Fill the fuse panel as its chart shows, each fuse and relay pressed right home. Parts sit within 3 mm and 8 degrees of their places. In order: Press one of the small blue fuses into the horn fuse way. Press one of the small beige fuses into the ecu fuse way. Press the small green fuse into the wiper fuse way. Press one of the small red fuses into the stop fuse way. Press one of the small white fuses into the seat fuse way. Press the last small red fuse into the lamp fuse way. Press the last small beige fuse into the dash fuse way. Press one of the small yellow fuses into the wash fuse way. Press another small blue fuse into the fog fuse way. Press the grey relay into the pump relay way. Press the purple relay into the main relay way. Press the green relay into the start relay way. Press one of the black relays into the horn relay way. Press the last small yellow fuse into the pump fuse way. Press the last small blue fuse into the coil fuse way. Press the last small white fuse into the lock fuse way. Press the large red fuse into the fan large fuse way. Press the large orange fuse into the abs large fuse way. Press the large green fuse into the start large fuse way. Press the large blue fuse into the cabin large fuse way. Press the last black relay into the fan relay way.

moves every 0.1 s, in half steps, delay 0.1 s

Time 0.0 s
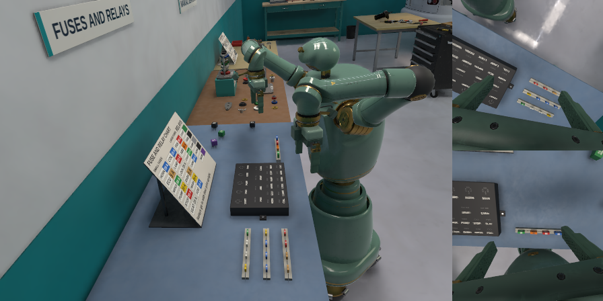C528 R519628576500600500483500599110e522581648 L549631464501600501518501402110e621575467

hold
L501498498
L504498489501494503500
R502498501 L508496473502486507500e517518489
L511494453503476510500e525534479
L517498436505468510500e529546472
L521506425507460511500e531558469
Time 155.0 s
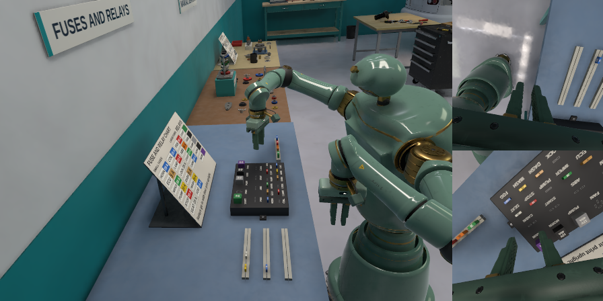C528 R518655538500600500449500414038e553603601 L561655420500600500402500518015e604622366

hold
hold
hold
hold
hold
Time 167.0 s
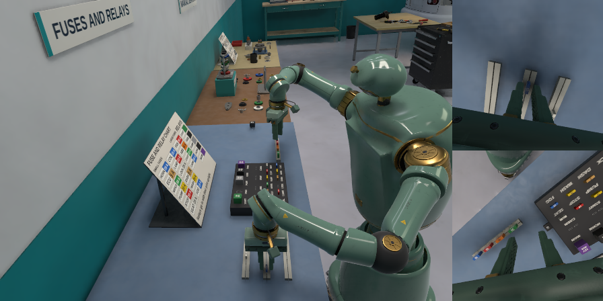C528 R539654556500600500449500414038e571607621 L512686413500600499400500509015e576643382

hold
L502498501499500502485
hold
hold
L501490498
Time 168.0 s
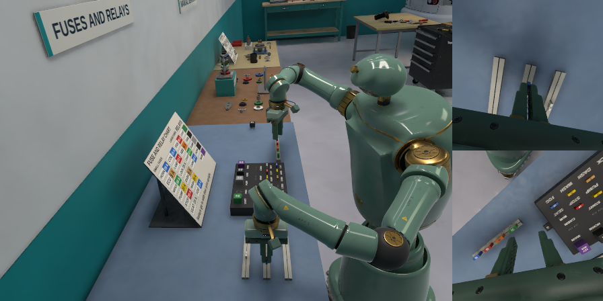C528 R539654556500600500449500414038e571607621 L513675415499600499400499509004e575636382

L525470593
L526488601
L528496604
L529498607e464498540
L529498607
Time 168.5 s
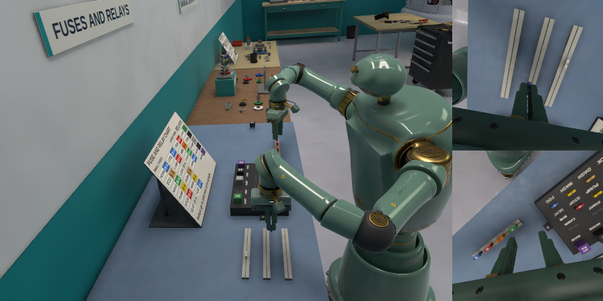C528 R539654556500600500449500414038e571607621 L519670438500600499400500509004e568631388

L529498607
L528498604502500501500
L528498604
L527502600
L525508588e471504562
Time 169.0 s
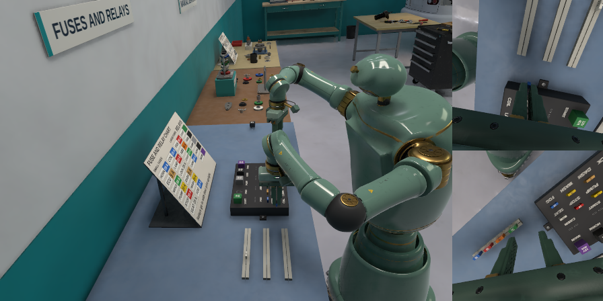C528 R539654556500600500449500414038e571607621 L527670467500600499400500509004e557628403

L515520557
L507530526
L504522508
hold
hold
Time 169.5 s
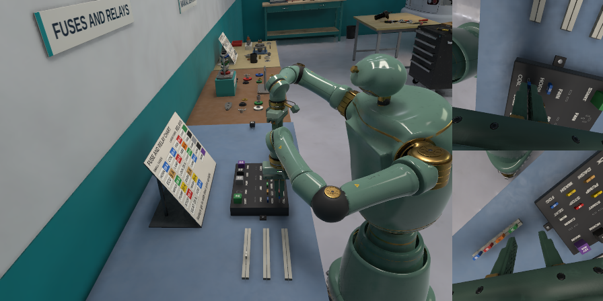C528 R539654556500600500449500414038e571607621 L531675481500600499400500509004e553631413

hold
hold
hold
L499500497
hold
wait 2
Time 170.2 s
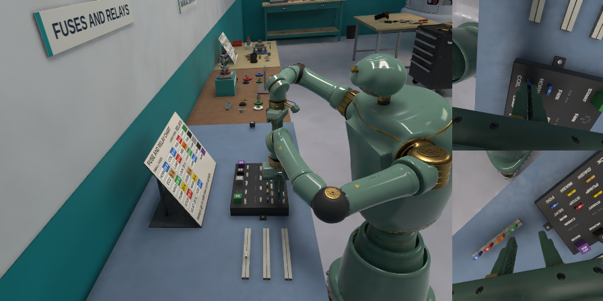C528 R539654557500600500449500414038e571607621 L530675480500600499400500509004e553632413

L502500501
L502504501503500499500
L502508501
L502508501
L502510501
L502510501
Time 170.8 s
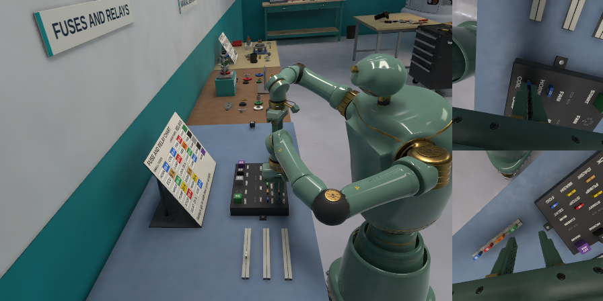C528 R539654557500600500449500414038e571607621 L530677480500600501400500509004e554634412

L500510500
L500512500
L500514500
L500516500
hold
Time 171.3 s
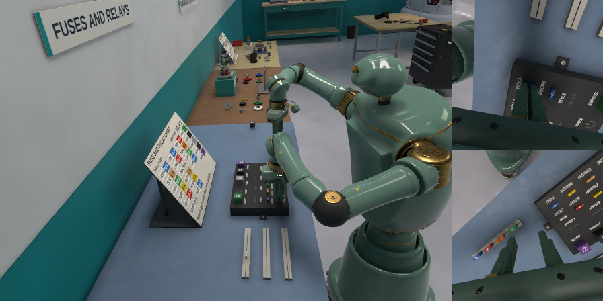C528 R539654557500600500449499414038e571607621 L530679481500600501400500509004e554635412

hold
L500504500
L500498500
L500496500
hold
hold
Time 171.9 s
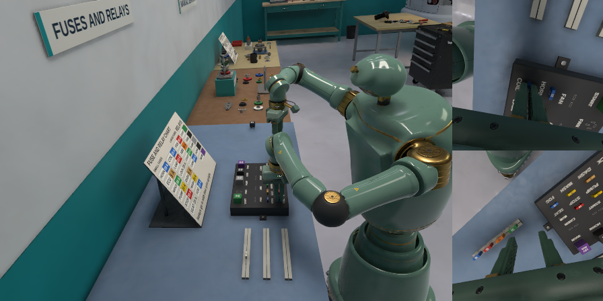C528 R539654556500600500449500414038e571607621 L530679481500600500400500509004e554635412

L500498500500500500514
L500500500500500500511
hold
L503498499
L503486499
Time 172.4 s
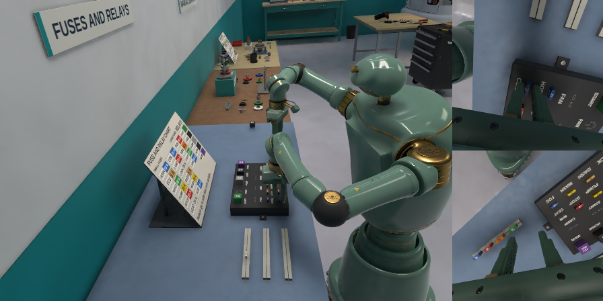C528 R539654557500600500449500414038e571607621 L530679480500600500400500509015e554635412

L499472497
L490462481
L480462461500500500507
L464478436e516498463
L451494414e523514455
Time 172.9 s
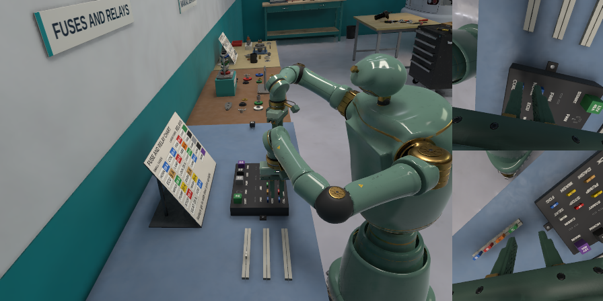C528 R539654557500600500449499414038e571607621 L527671475500600501400500509022e554629410

L447504406e525518456
L448504404
L446504405
L446506405
L446506403497500501500
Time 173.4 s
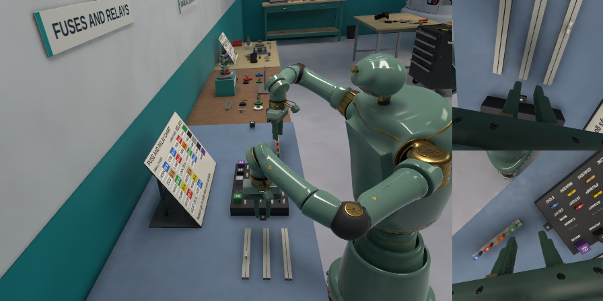C528 R539654557500600500449499414038e571607621 L512672449501600501400501509022e560633399

L447506406
L453518414
L459534427
L474542456
L491538484
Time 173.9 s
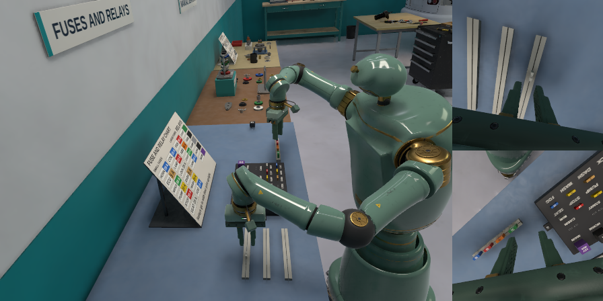C528 R539654556500600500449500414038e571607621 L499679426501600501400501509022e563638396

L498522499
L499508502
L500500500499500502500
hold
L502500501
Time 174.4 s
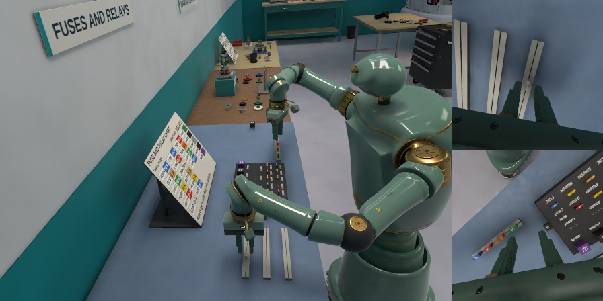C528 R539654556500600500449500414038e571607621 L498682426500600500400500509022e563640396

L501514503e501516503
L501524503499500502493e503524503
L502522501
L503510499
hold
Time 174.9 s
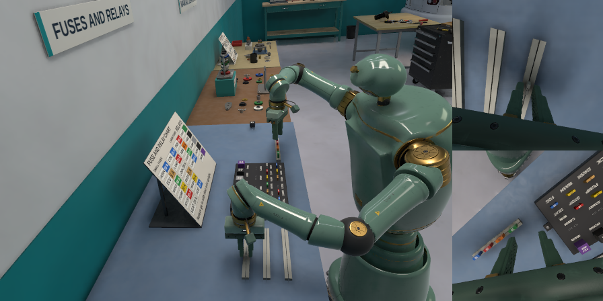C528 R539654556500600500449500414038e571607621 L498686426500600500400500509015e564644397

L500500500
L500500500500500500485
hold
L502498501
hold
L502496501
L502488501
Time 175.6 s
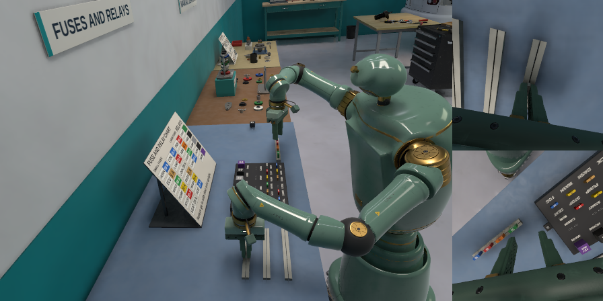C528 R539654556500600500449500414038e571607621 L498686426499600500400499509004e564644397

L502476501
L504454506
L509434516
L520434544
L532448574
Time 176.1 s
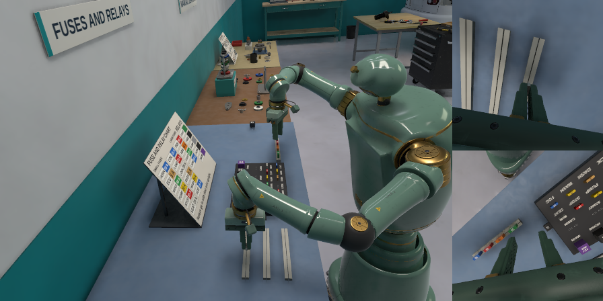C528 R539654556500600500449500414038e571607621 L499677428499600500400499509004e563639396

L541472592501500498500
L543490601
L545498604
L545498604
L545498604
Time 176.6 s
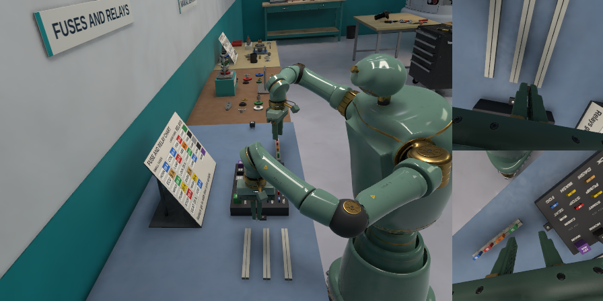C528 R539654556500600500449500414038e571607621 L510670451499600499400499509004e559632401

L545498602e475494550
L545498602e475496557
L545498602
L543498601
L543498601
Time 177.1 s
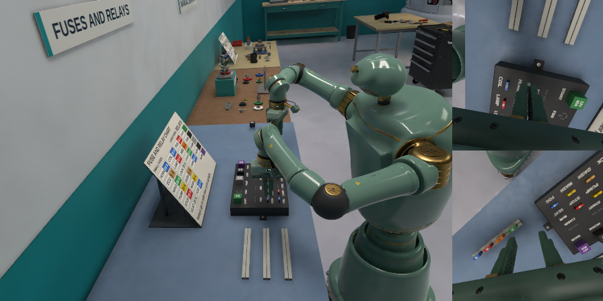C528 R539654556500600500449500414038e571607621 L522670479500600499400500509004e552629415

L543502597
L538508587e488502568
L525520558e493520547
L511530528
L504522508
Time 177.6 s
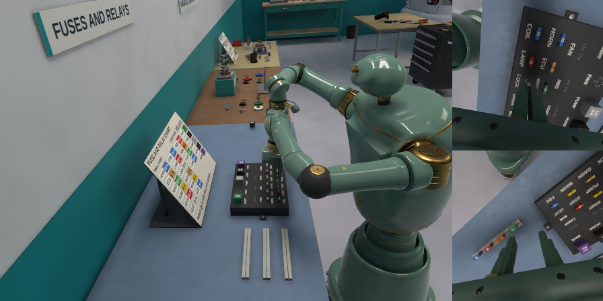C528 R539654557500600500449500414038e571607621 L532672502500600499400500509004e549628433

hold
hold
hold
L501500498
L501504498501500498500
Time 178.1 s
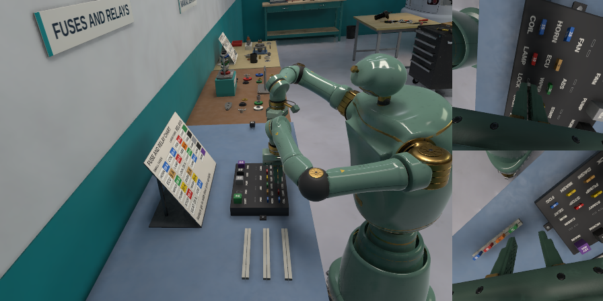C528 R539654557500600500449500414038e571607621 L532675503499600500400500509004e549630434

L501508498
L501508498503500499500
L503508499
L503510499
L500510500
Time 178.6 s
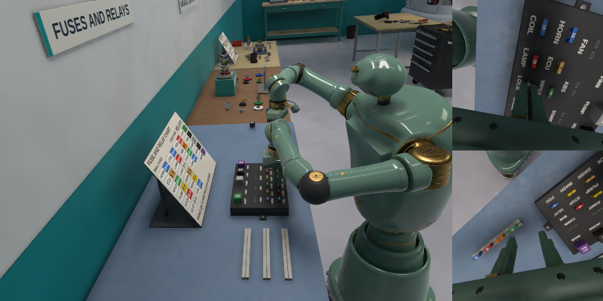C528 R539654557500600500449500414038e571607621 L533677503500600501400500509004e549633433

L500512500
L500514500
L500516500
L502514501
hold
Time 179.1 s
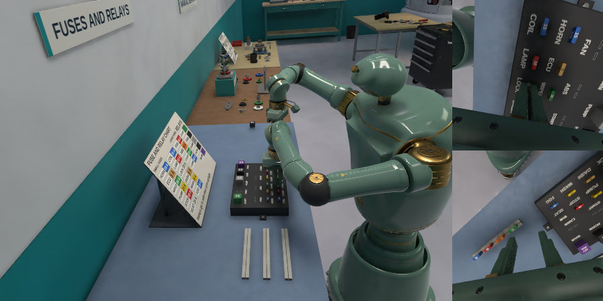C528 R539654556500600500449500414038e571607621 L533679503500600501400500509004e549634433

hold
L500504500
L500498500
L502496501
hold
hold
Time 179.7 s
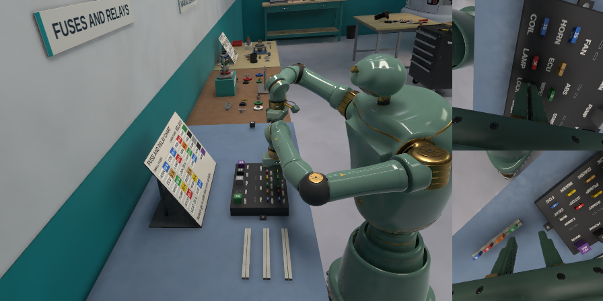C528 R539654557500600500449500414038e571607621 L533679503501600501400501509004e549633433

R503504510500508500488 L502498501500500500514
R503508520500516500500 L500500500500500500511
R504512529500524500500
R505516534500530500500 L503498499
R507518539500534500500 L503486499
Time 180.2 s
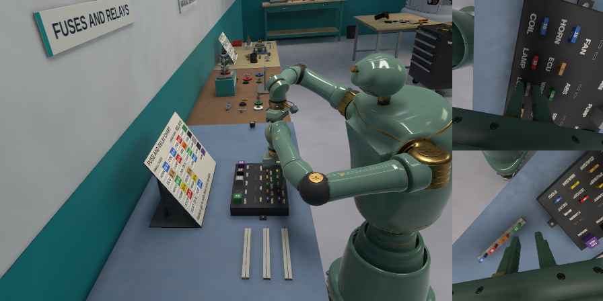C528 R539656560500600499440499420026e573609624 L532679503501600501400500509015e549633433

R508520541501534498500 L503472499
R506518541501534498500 L506456489
R505518538502536501500 L515448476
R505518538502536501500 L531452452
R506518541500534500500 L542458432e515470431
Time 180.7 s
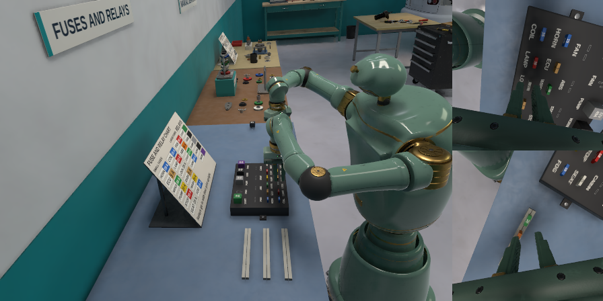C528 R541661571500600500417500444026e582615630 L534670500500600501400500509015e549626430

R506518541500534500500 L547462424e521474420
R507518539502534501500 L550462423e527468422
R506518541502534501500 L548464422498500499500e532466424
R506518541500536500500 L548462422e539466425
R506518541500536500500 L551462421e545468425
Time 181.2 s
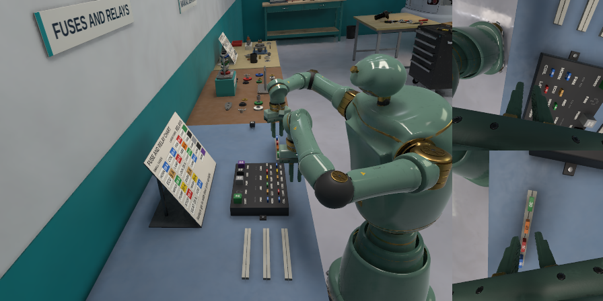C528 R542667582500600500403500474026e591620635 L546660481499600501400499509015e555618409

R504518540500534500500 L548464422e551472427
R505522538502532501500 L547472426e552478434
R505528534502530501500 L541480434e549488442
R503534520500520500500 L527502457
R503534510 L512520479
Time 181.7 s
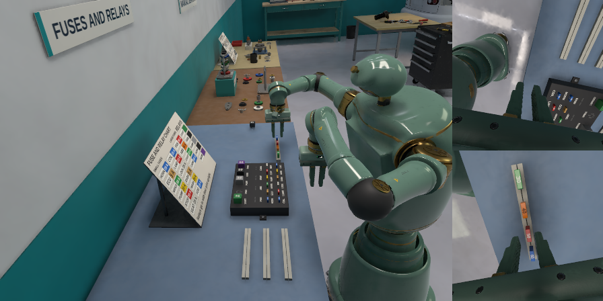C528 R544674593500600500400500508026e601625637 L558651459499600501400499509015e570613388

R501520503 L505520493498500499500
hold
hold
hold
R499522502500502500500
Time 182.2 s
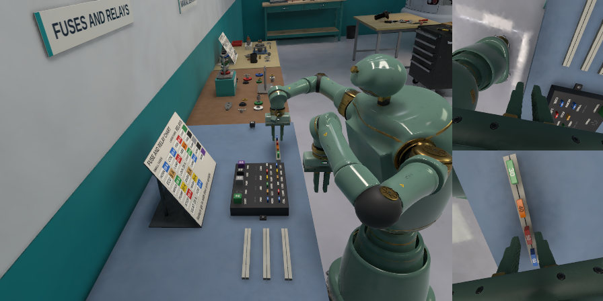C528 R544678594500600500400500509026e602626638 L559654458500600500400500509015e570614387

R499540502500502500493
R499532502
R500514500
hold
hold
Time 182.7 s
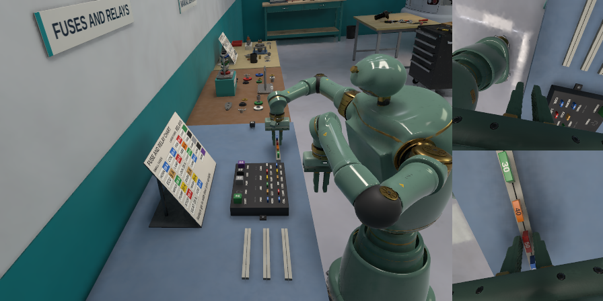C528 R543684594500600500400500510019e601626638 L559654458500600500400500509015e570614387

hold
R500498500502500501481
hold
R500498500500500500500
hold
R502492501
